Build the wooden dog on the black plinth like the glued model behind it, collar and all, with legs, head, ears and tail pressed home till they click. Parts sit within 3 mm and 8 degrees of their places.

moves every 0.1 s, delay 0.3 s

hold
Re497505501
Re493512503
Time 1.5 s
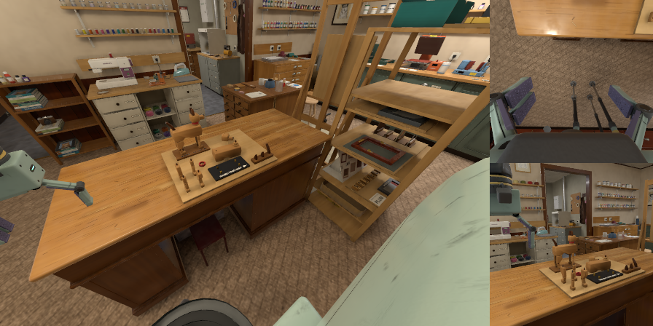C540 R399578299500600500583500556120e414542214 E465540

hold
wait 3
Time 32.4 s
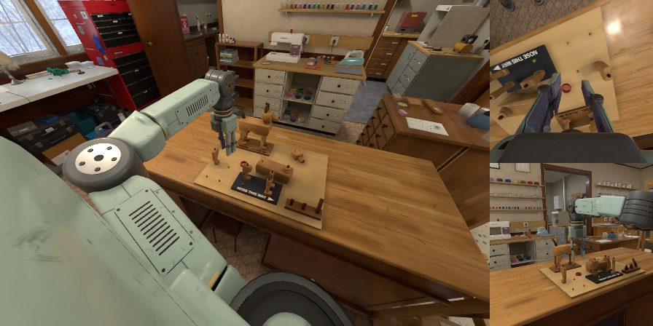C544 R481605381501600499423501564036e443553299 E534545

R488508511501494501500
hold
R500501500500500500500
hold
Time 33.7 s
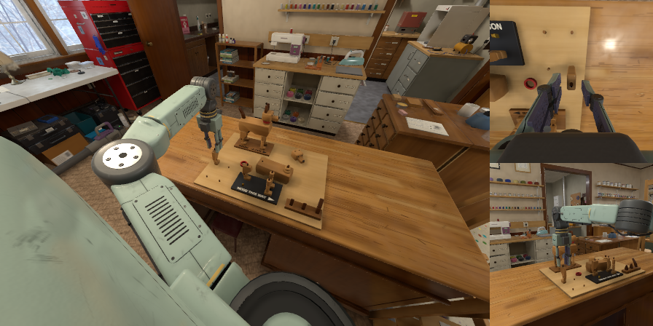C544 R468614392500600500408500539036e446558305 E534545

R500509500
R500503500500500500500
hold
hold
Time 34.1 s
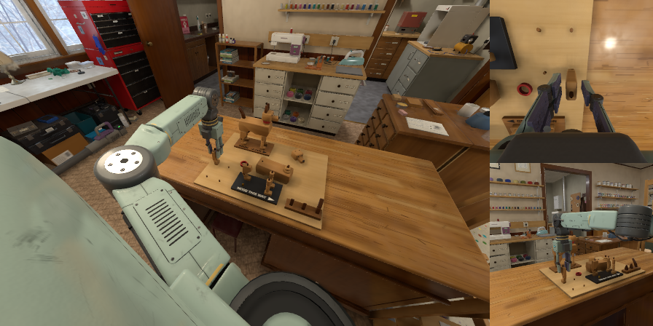C544 R468622392499600501408499540033e445562305 E534545

hold
hold
hold
R500498500
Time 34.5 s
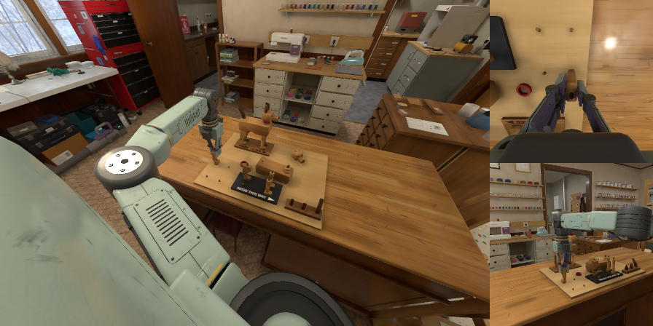C544 R468622392500600500408499540017e445562305 E534545

R500490500
R501481498500502500500
R503475489500509500500
R507473477500519500500
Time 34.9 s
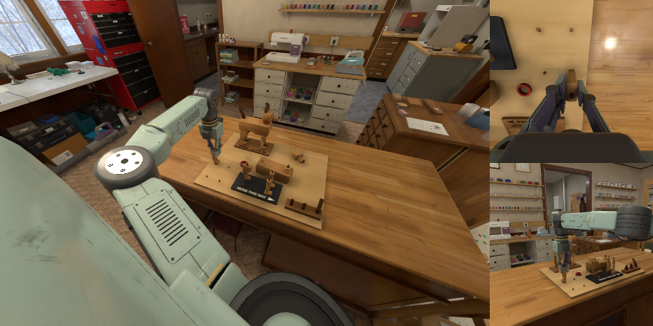C544 R468622392500600500408500540017e445562305 E534545

R512476466499530500500
R518483460499539500500
R523489460499544500500
R526493463499545500500
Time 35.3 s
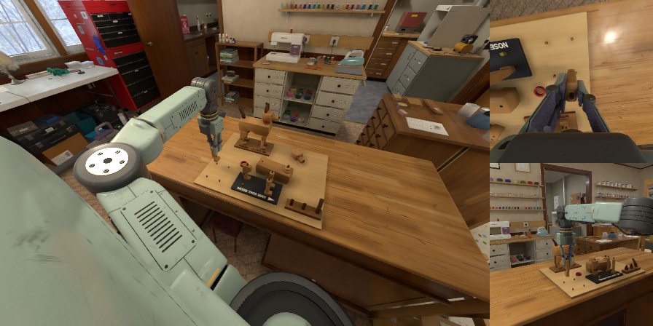C544 R470611386499600501418499557017e443557301 E534545

R530496467498545500500
R533500470498544500500
R538504473499543499500
R539508476499539499500
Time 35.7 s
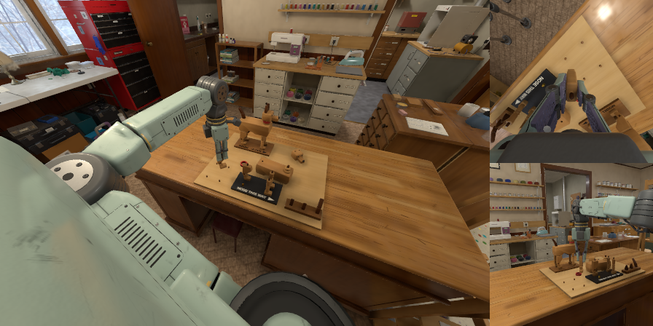C544 R480606369499600501467498594017e437555291 E534545

R534515483499531500500
R524520490499521500500
R513515495500510499500
R504505499500503499500
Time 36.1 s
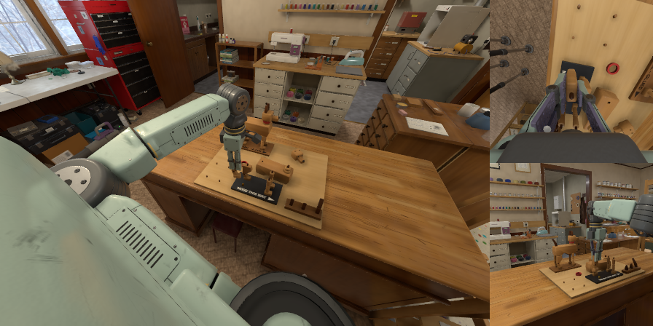C544 R495609358499600501527500596017e436557291 E534545

R500500500
hold
hold
hold
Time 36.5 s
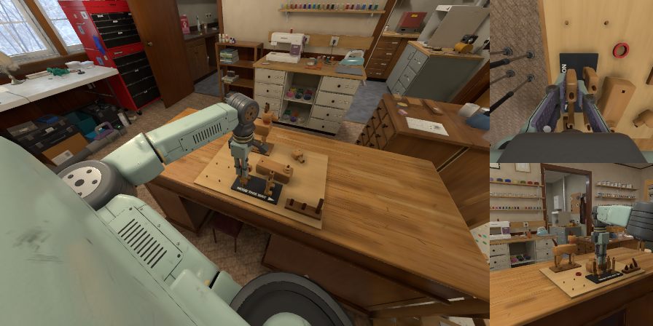C544 R500613357500600500540500592017e436561293 E534545

R500505500
R500509499
R500510499501500499500
R500509500
R500508500
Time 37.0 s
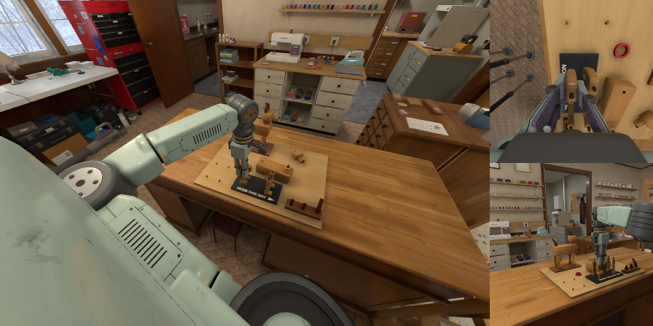C544 R500615356500600500540500592017e436561293 E534545

R500508500
R500508500
R500508500
R500509500
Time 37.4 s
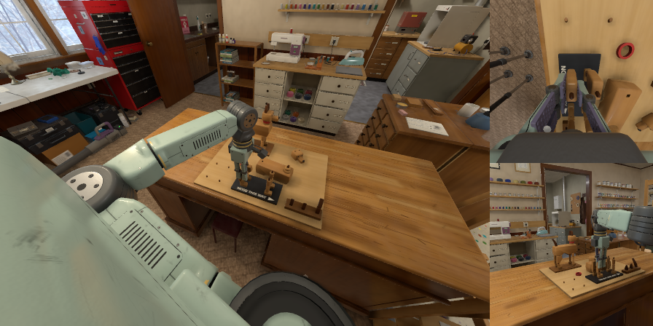C544 R500619356501600501540499592017e435563292 E534545

hold
hold
R500504500
R500500500500500500510
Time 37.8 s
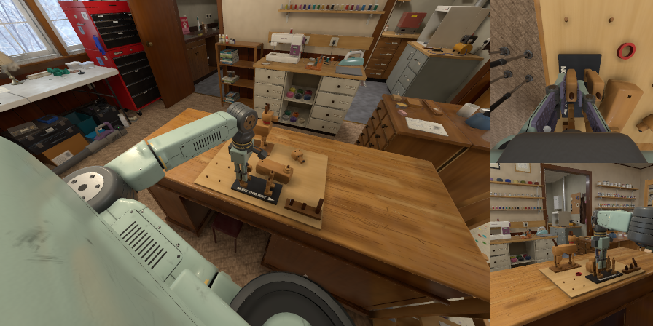C544 R500619357501600501540499592017e435564293 E534545

R500500500500500500509
hold
hold
R500498500
R500492500
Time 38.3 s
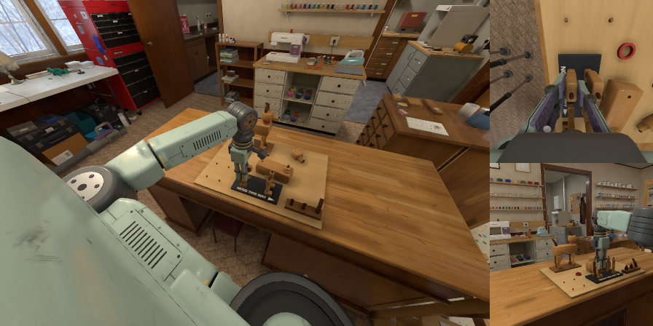C544 R500619356500600501540499592023e435564292 E534545

R500484500
R500476500
R502472501500500500540
R508474504500500500540
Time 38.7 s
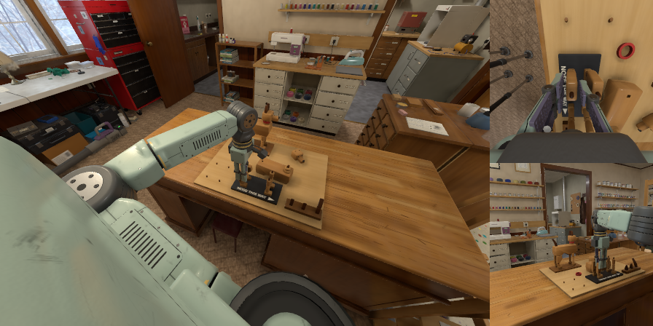C544 R500618356501600501540499592026e435563292 E534545

R516479508500501500540
R528484515500502501540
R540487521500503501540
R545497524499504500500
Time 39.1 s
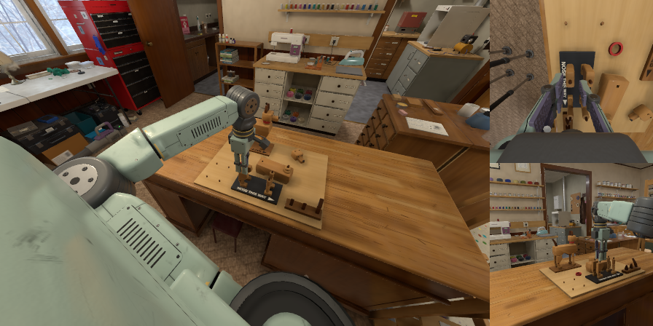C544 R501607357501600501540499592030e437558293 E534545

R547507525500505500500
R544518523500504500500
R538524520500503500500
R528526514500502500500
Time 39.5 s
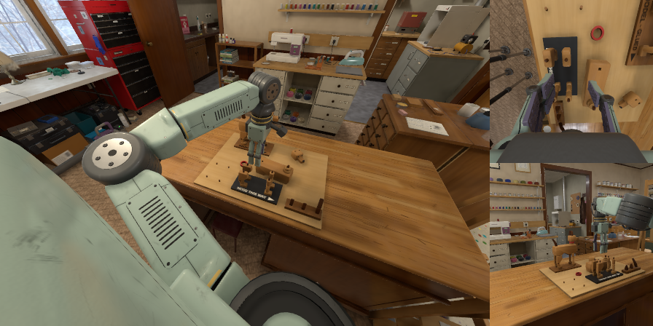C544 R517602365500600500544500590064e449554306 E534545

R517522509501502500500
R507513504
hold
hold
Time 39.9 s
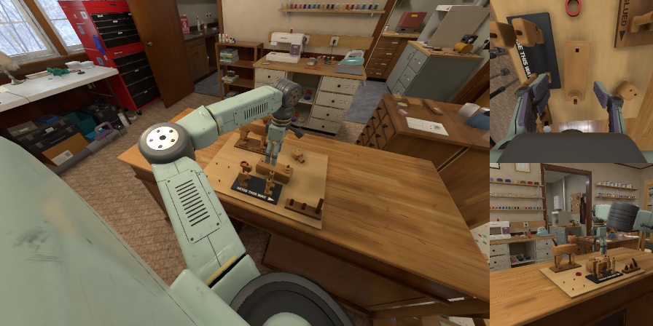C544 R533611373499600499548501588078e462558318 E534545

hold
R500511500
R500523500
R500530500
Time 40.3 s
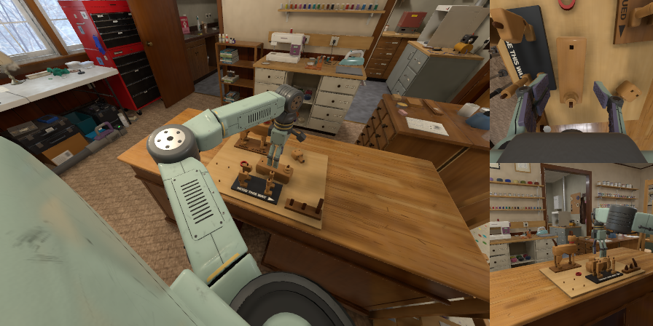C544 R535614374499600500549500587078e463559319 E534545

R500531500
R500528500
R500524500
R500514500
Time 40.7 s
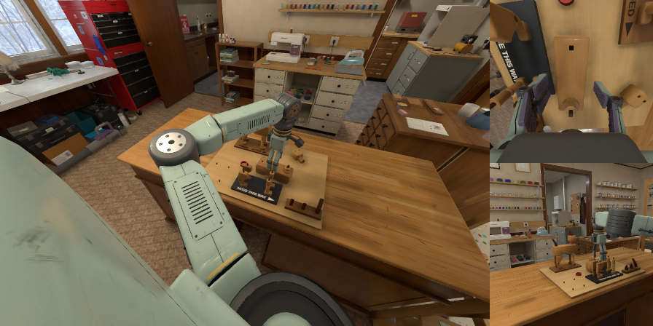C544 R535622374499600500549500587078e463563320 E534545

R500505499500501499500
hold
R500499500500500500460
R500499500500500500460
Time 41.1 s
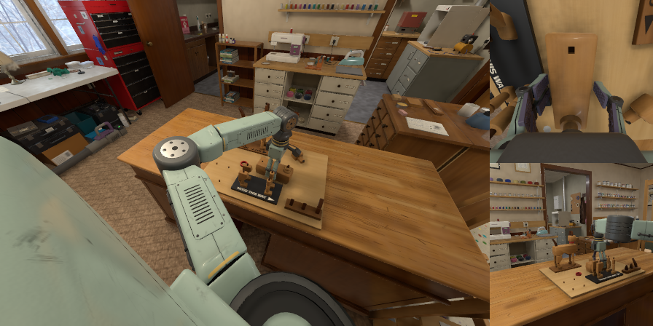C544 R535632374500600500549500587078e462568320 E534545

R500500500500500500460
R500500500500500500460
R500500500500500500460
R500500500500500500490
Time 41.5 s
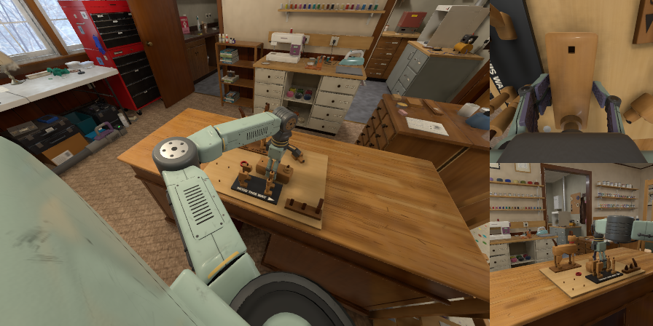C544 R535632374500600500550500587070e462568320 E534545

R500500500500500500490
R500500500500500500490
R500499500
R500494500
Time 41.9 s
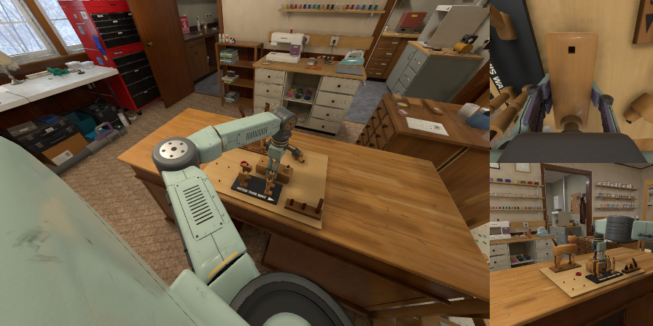C544 R535632374500600500550500587058e462568320 E534545

R500486500
R499472500500499500500
R498459499500498500500
R495449495500497500500
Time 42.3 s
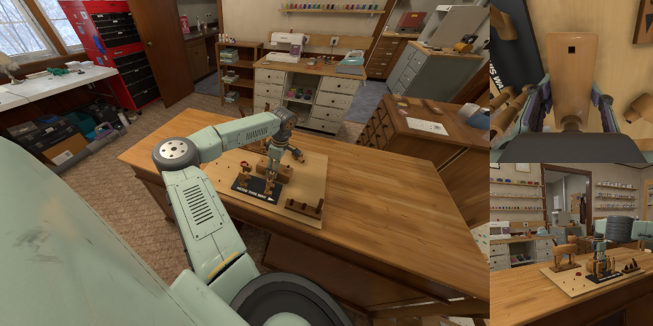C544 R535631374500600500550500587057e462568320 E534545

R490445491500496500500
R482450483500496500500
R475459476500496500500
R468475470499496500500
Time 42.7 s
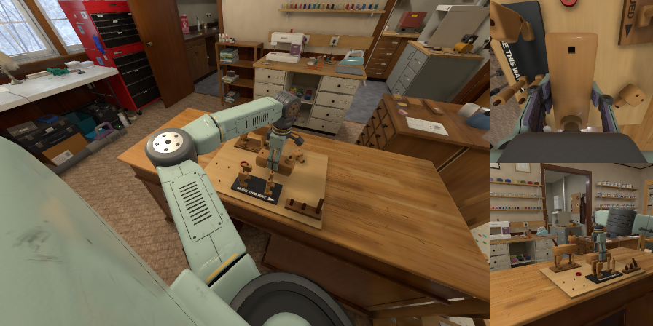C544 R534615373500600500547500588057e461560318 E534545

R465490467499496500500
R471504472
R481510481499499500500
R491508491
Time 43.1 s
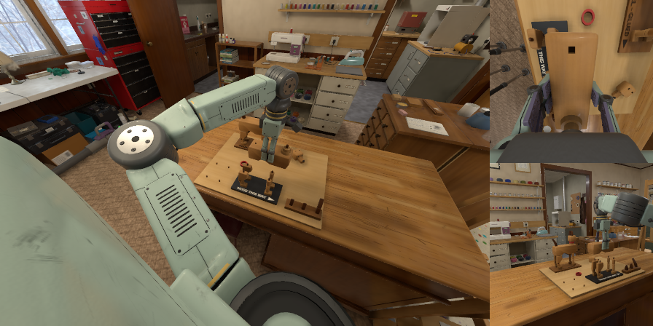C544 R524598364500600501542499591057e453551309 E534545

hold
R500500500
hold
hold
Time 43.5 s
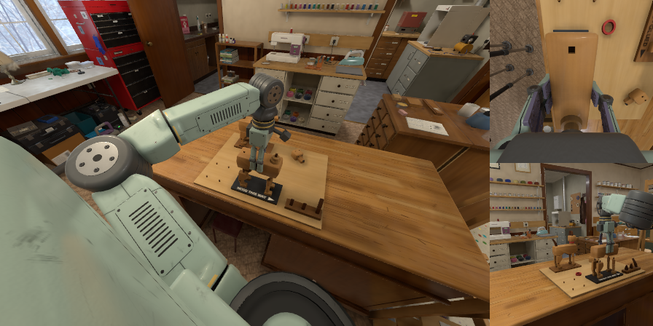C544 R515601355501600500540500592057e444553300 E534545

hold
R500504500
R500509500501499500500
R500510500
R499508500500500500500
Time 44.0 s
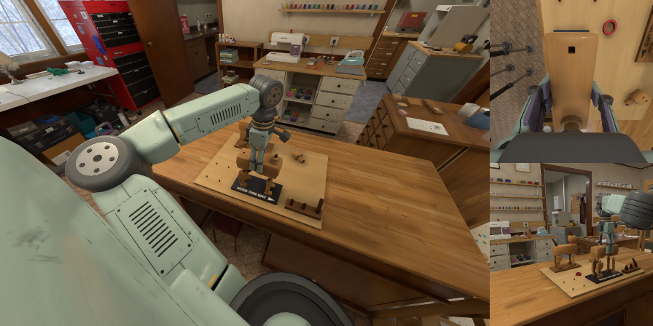C544 R515601355500600500540500592057e444553300 E534545

R499507499
R500507500
hold
hold
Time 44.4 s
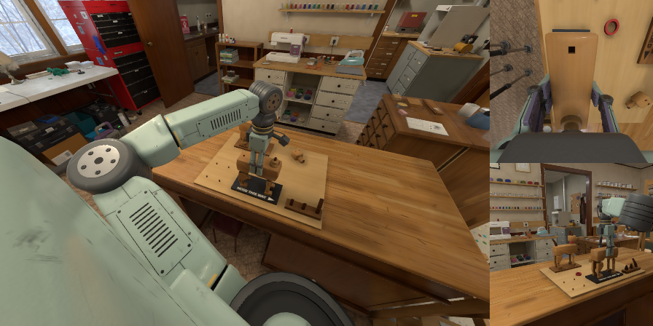C544 R515605355500600500539499592057e443555300 E534545

R500502500500500500510
hold
hold
hold
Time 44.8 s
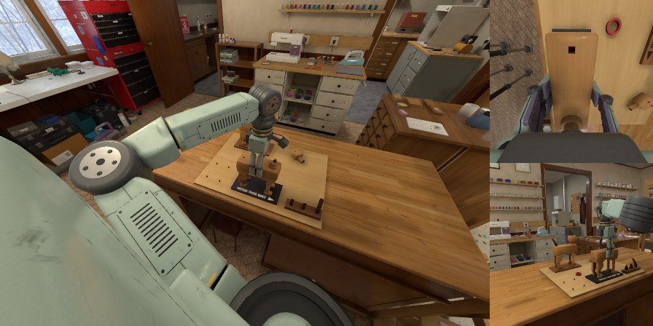C544 R515607355500600500539500592057e443556301 E534545

R500499500
R500492500
R500485500
R500478500
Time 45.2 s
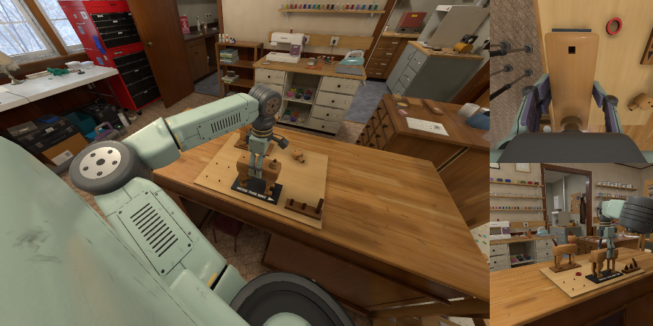C544 R515607355500600500539500592067e443556300 E534545

R501474502500500500486
R502474511
R503478521
R501483538
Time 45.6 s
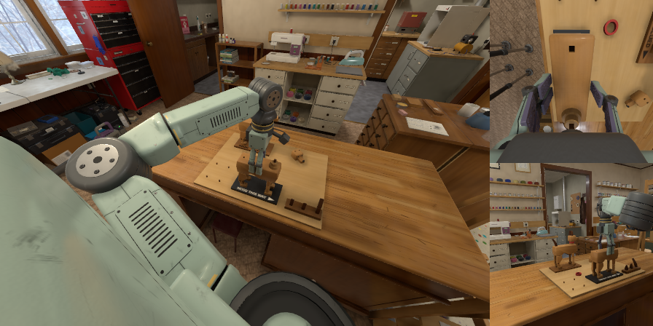C544 R515602355500600500539499592068e444553300 E534545

R495490550
R486506553
R479524549
R476540537501500501500
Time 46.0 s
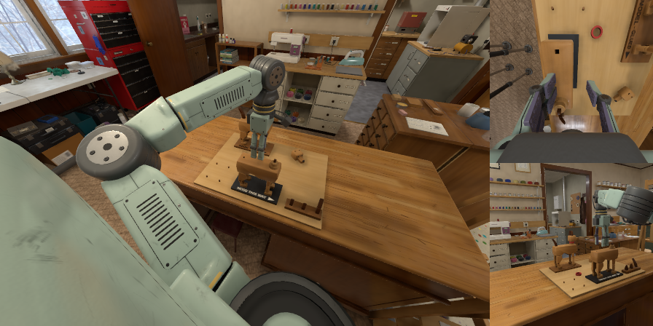C544 R515592365501600500539500592053e450549305 E534545

R476551528
R480557518
R484559511
R490554506
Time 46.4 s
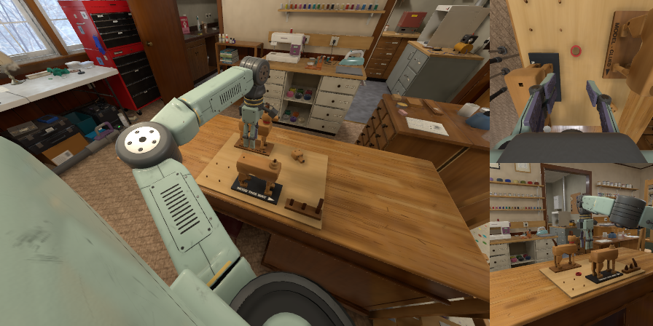C544 R508600384500600499539500592053e456555313 E534545

R495544503
R498526501
hold
hold
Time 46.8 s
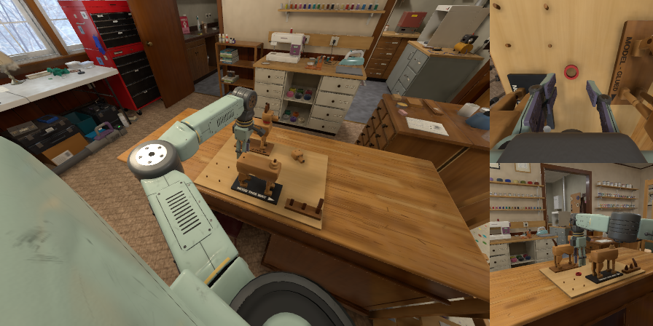C544 R501624390500600500539500592053e453567314 E534545

hold
R500507500
R500513500
R500516499499501500500
